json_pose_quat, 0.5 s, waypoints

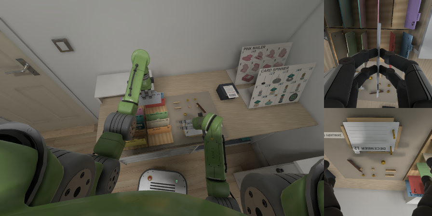R 447 -165 140, 43 5 -90, -26 96 -6, 126, tips 18 -91 135, 18 90 135, -18 91 136, -18 -91 136. L 554 142 227, -7 -4 -100, 97 25 -8, 0, tips 18 6 146, 18 -6 146, -18 -6 146, -18 6 146. Base. Camera 101 7 854, 51 5 -86, 10 -99 0
{"right": {"position": [0.447, -0.165, 0.140], "rotation": [0.222, -0.134, 0.966, -0.002], "gripper": 0.126, "thumb": [0.018, -0.091, 0.135], "index": [0.018, 0.090, 0.135], "middle": [-0.018, 0.091, 0.136], "ring": [-0.018, -0.091, 0.136]}, "left": {"position": [0.554, 0.142, 0.227], "rotation": [0.016, -0.613, -0.789, 0.035], "gripper": 0.000, "thumb": [0.018, 0.006, 0.146], "index": [0.018, -0.006, 0.146], "middle": [-0.018, -0.006, 0.146], "ring": [-0.018, 0.006, 0.146]}, "base": [0.000, 0.000, 0.000]}

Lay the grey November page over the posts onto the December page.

{"right": {"position": [0.449, -0.113, 0.192], "rotation": [0.413, -0.136, 0.900, -0.007], "index": [0.018, 0.091, 0.135]}, "left": {"position": [0.523, 0.004, 0.231], "rotation": [0.077, -0.618, -0.761, 0.179], "thumb": [0.018, -0.015, 0.133], "index": [0.018, 0.025, 0.126], "middle": [-0.018, 0.025, 0.125], "ring": [-0.018, -0.025, 0.125]}}
